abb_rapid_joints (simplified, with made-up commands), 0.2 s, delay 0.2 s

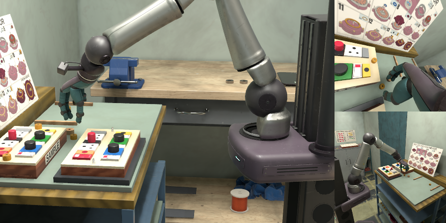R joints 12 27 13 94 -50 45 81, 599 -101 87, 0 0 -100, 62 -78 0, 34, tips 15 23 124, 23 70 125, 6 73 125, -10 41 66, -22 39 60. Torso joints 623. Base. Camera 509 1387 547, -12 -95 -29, -99 12 0
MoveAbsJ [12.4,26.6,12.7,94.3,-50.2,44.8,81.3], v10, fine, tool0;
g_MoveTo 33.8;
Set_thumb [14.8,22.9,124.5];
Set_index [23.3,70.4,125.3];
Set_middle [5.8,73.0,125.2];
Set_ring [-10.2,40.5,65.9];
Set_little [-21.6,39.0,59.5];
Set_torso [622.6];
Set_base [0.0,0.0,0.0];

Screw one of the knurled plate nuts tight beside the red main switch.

MoveAbsJ [11.4,30.3,9.8,95.6,-53.7,40.4,86.4], v80, fine, tool0;
g_MoveTo 26.5;
Set_thumb [14.9,25.8,124.5];
Set_index [23.3,67.9,125.3];
Set_middle [5.8,68.6,125.2];
Set_ring [-10.3,40.4,65.2];
Set_little [-20.8,39.2,58.9];
Set_base [-0.1,-0.1,0.0];
